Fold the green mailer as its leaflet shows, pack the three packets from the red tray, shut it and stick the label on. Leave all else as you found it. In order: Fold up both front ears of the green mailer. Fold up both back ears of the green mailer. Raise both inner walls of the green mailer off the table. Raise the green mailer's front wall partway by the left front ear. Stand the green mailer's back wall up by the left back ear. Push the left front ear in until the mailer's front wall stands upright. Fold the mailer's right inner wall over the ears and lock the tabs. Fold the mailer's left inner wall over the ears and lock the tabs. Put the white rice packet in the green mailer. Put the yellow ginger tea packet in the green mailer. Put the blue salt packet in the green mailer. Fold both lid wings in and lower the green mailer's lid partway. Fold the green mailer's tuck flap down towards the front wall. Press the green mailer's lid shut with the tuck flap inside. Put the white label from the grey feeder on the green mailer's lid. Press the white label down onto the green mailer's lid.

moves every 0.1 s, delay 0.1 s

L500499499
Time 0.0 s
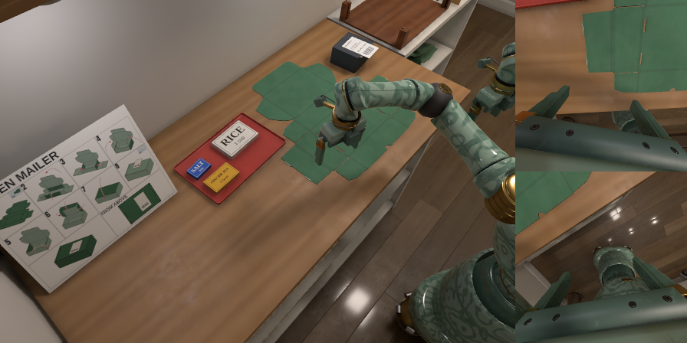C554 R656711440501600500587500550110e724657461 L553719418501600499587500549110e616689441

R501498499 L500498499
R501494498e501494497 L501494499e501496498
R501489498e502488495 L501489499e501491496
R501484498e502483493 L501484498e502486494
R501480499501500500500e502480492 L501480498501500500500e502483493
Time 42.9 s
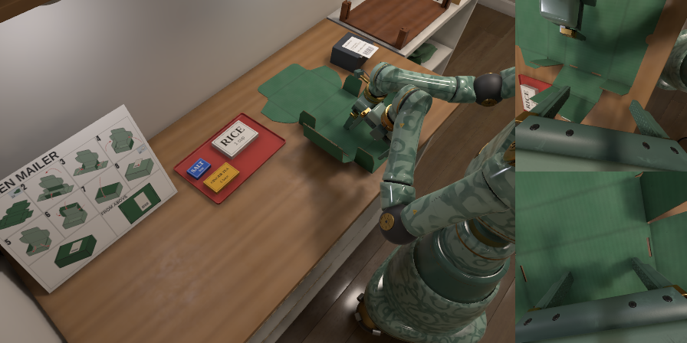C554 R583749481483597518570499571106e663697460 L577724432476594524567534434108e579703355

L502539500500501500500
L500529502
L495511505
L493496507
L493487507
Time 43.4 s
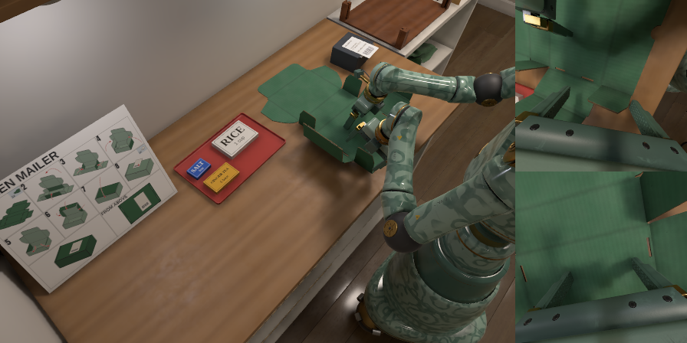C554 R583749481483597518570499571106e663697460 L576737434476594524566534433108e580704352

L491482508
L487480511
L482480516
L478482522
L475488525
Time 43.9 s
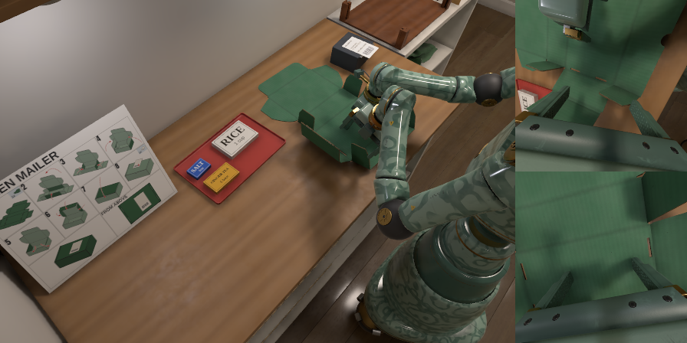C554 R582749481482597518571500571106e663697460 L569727440477594524566533433109e576701361

L473495527
L474503526
L477509523
L481514519
L486518514
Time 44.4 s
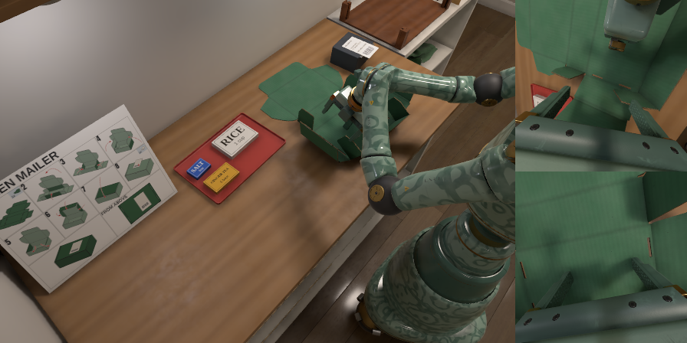C554 R582749481482597518571500571106e663697460 L558725452478595523567532433106e573696370

L491517508
hold
L500511498501500502500
hold
hold
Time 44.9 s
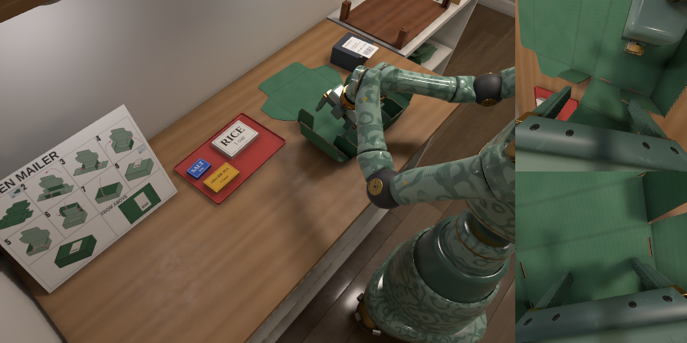C554 R582749481483597518571500571106e663697460 L555728456477594524567533433104e573694374

hold
L502502497
L504488496
L498482501498500499503
L486486512495500495500
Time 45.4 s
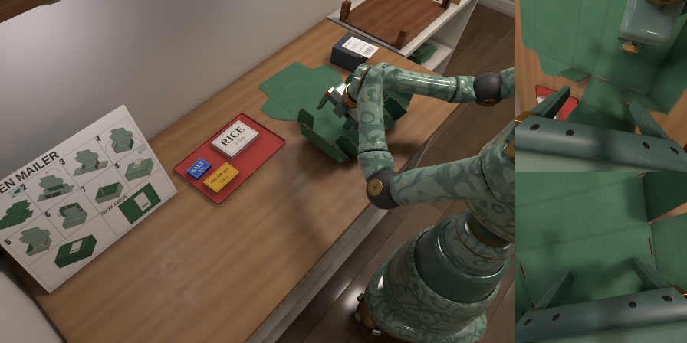C554 R582749481483597518571500571106e663697460 L556724455477595523567533433108e572694373

L480497520493500493500
L478505521492500492500
L483506516494500494500
L491503508497500497500
L497501503
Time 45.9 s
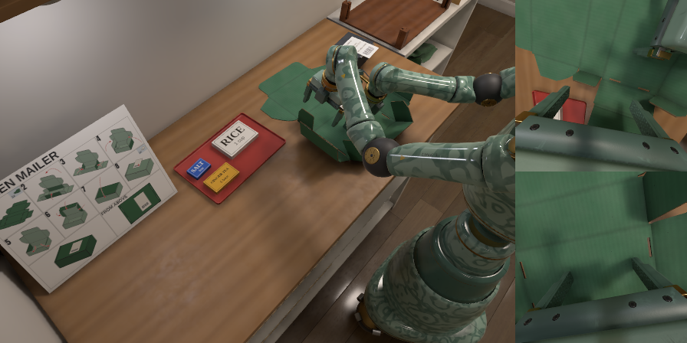C554 R582749481483597518571500571106e663697460 L547724464489599511570516430109e570683388

hold
hold
hold
L494521507500501500500
L488540513500502500500
L486547516500502500500
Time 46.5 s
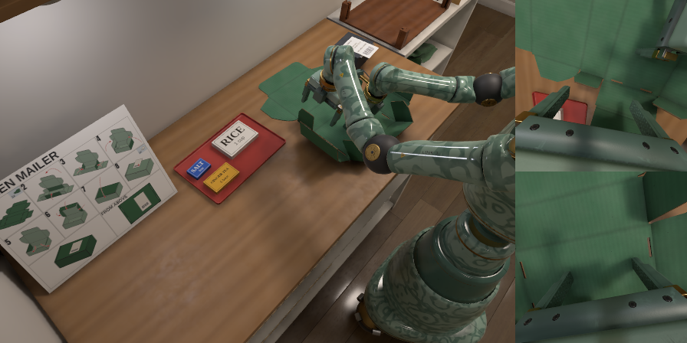C554 R582749481483597518571500571106e663697460 L545728465489599511569515430109e571682391

L487543515501502500500
L495525506501502501500
L503504496
L505491492500500500500
L505484492499500499500
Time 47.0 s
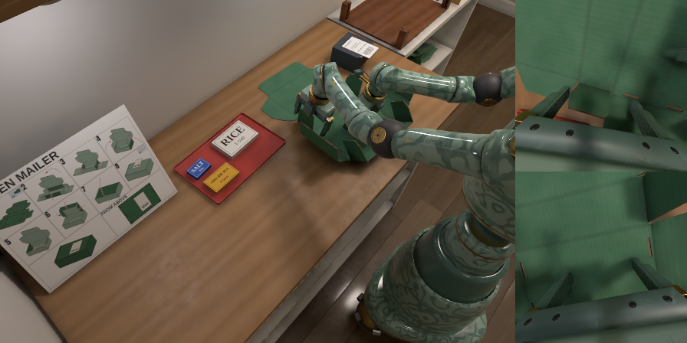C554 R582749481483597518571500571106e663697460 L542744469489599511567515427109e575679397

L509480490497500497500
L513478486495500495500
L518479480492500493500
L523484476489500490500
L526490475487500488500
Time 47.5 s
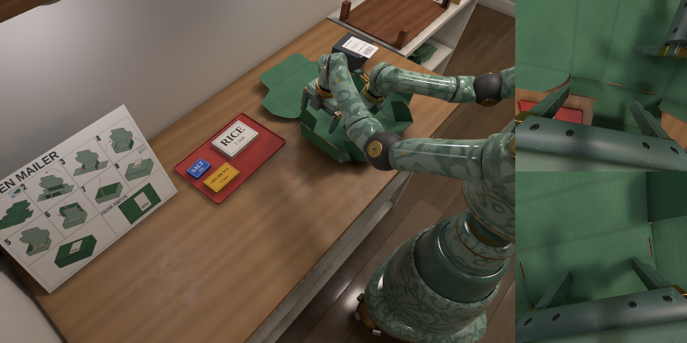C554 R583749481483597518570500571106e663697460 L547732463495600505568507427110e572682392

L526496475486500488500
L523502477487500488500e498498500
L521506480487500488500e493493499
L516510482490499491500e491495495
L513514485e493501490
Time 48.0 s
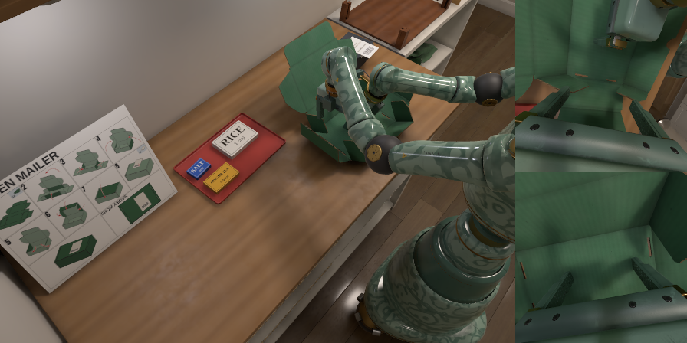C554 R583749481482597518570500571106e663697460 L559727451512598486567482428108e571682390

L509515489499500499500
L505514493501500501503
L500511499
L496509504497500497491
L494508505496500496500
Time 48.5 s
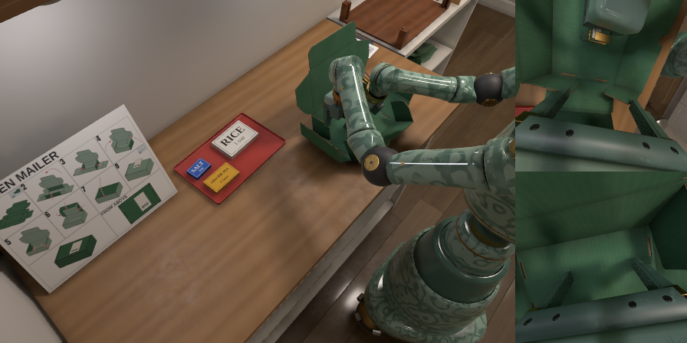C554 R583749481482597518570499571106e663697460 L563730447511599487567483428107e569685384

L495508505496500496489
L494510505
L494509506499500499490
L494511506501500501500
L494509506503500503491
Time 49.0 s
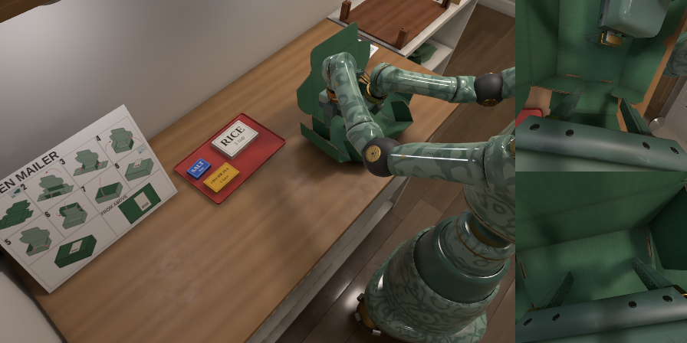C554 R583749481482597518571499571106e663697460 L560731450514598485567480428069e570683389

L495512505505500505500
L495511505508500508491
L495514505513501513500
R501503500 L496512504517501516492
R501487501500501498500 L497511503512501510500
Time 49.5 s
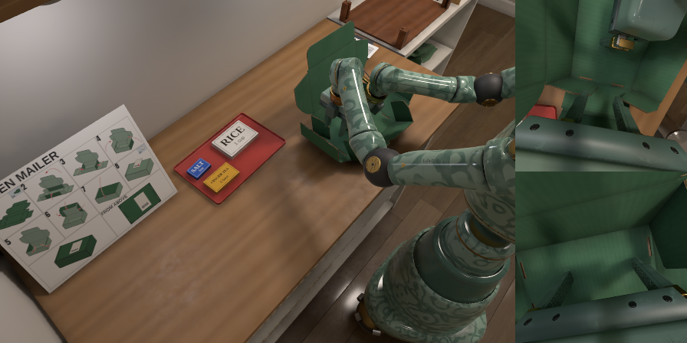C554 R583749481482597518571500571106e663697460 L558732453498600501568502427046e571688382

R502468502500502498497e497498500
R501457502500502500500e495496499
R503455503501502500480e495497496 L500505500
R511459505503502502500
R521464508505501504475
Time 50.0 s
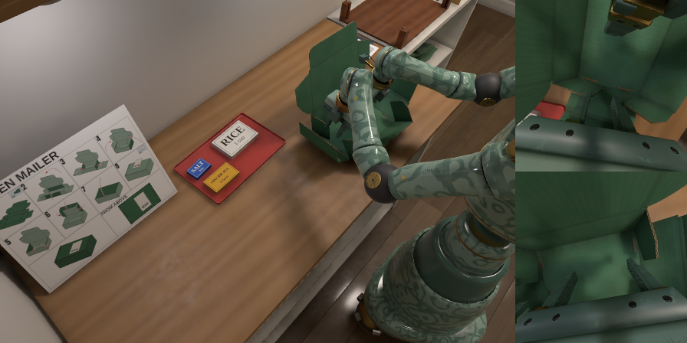C554 R584733482483597519573499569086e662696459 L557734453488599513567517428037e571692376

R530470510506501506500
R534474511507500507474
R535476511508500508500
R532479511508501507500e529513502
R520487507505500504500
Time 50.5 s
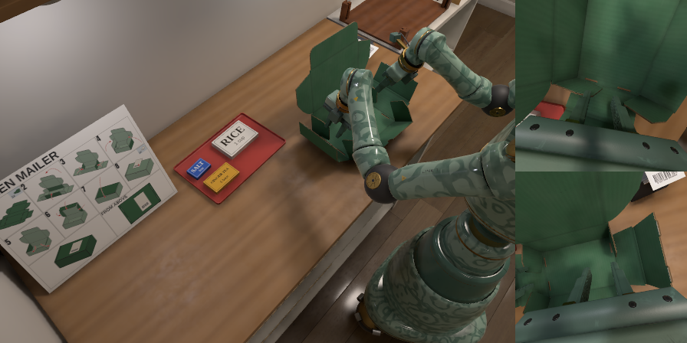C554 R599716486471591530573501568036e674705456 L557734453489599513567517427037e571692376

R508495503502500501500
R502499502
hold
hold
hold
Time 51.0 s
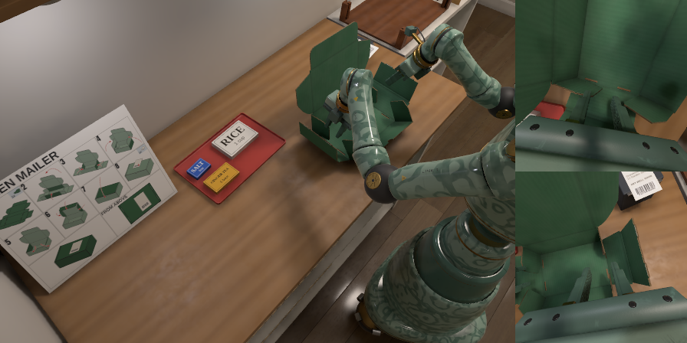C554 R605713488468588534573500568036e678707457 L557734453489599513567517427037e571692376

hold
hold
R499501500
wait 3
R483512496496500496529
R465524490492500492540
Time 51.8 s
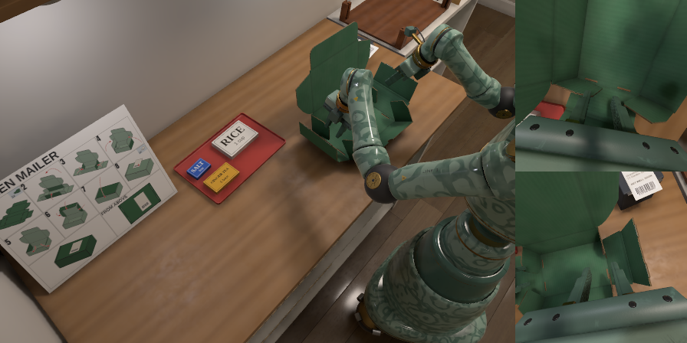C554 R604713488469589534574500568036e678707457 L557734453489599513567517427037e571692376

R458528488491500491540
R461529488491500491535
R469536491493500493500
R479543494495500496500
R489547497
